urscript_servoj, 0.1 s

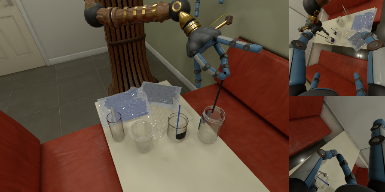R joints 15 79 -73 63 40 -54 129, 1068 -7 1109, 80 19 -57, 23 -97 0, 3, tips 0 -11 179, 138 0 165, 0 12 180, -138 0 164. L joints 58 75 -57 132 -105 84 -66, 654 168 1232, 59 -43 -69, -64 -77 -6, 195, tips 0 110 179, 110 0 179, 0 -110 179, -110 0 179. Torso joints 309. Camera 1419 -443 1461, -70 27 -67, 40 91 -5
servoj([0.2647, 1.3831, -1.2667, 1.0957, 0.7047, -0.9385, 2.2557]) # right
rq_move(251) # right
set_thumb([0.000, -0.011, 0.179]) # right
set_index([0.138, 0.000, 0.165]) # right
set_middle([0.000, 0.012, 0.180]) # right
set_ring([-0.138, 0.000, 0.164]) # right
servoj([1.0194, 1.3044, -1.0024, 2.2994, -1.8337, 1.4688, -1.1532]) # left
rq_move(0) # left
set_thumb([0.000, 0.110, 0.179]) # left
set_index([0.110, 0.000, 0.179]) # left
set_middle([0.000, -0.110, 0.179]) # left
set_ring([-0.110, 0.000, 0.179]) # left
set_torso([0.309])

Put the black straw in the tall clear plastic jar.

servoj([0.2670, 1.3327, -1.2943, 1.0872, 0.6616, -0.8912, 2.2787]) # right
rq_move(255) # right
set_thumb([0.000, -0.009, 0.178]) # right
set_index([0.140, 0.000, 0.163]) # right
set_middle([0.000, 0.007, 0.177]) # right
set_ring([-0.140, 0.000, 0.163]) # right
servoj([1.0189, 1.3060, -1.0007, 2.2988, -1.8319, 1.4693, -1.1529]) # left
set_torso([0.308])
